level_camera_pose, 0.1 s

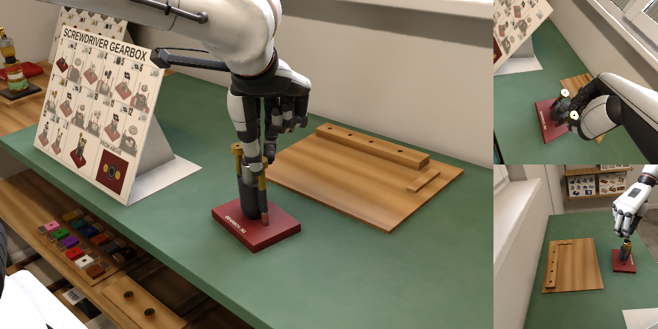R -16 415 767, -3 100 0, 25 0 97, 15, tips 21 48 176, 34 83 178, 9 86 178, -14 58 83, -30 58 75. Base. Camera 566, -4 49 87, 100 8 0
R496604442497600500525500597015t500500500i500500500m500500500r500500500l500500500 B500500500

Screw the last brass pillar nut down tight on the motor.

R496604442500600501550499587001t502510497i499494498m500494498r500502498l500501498
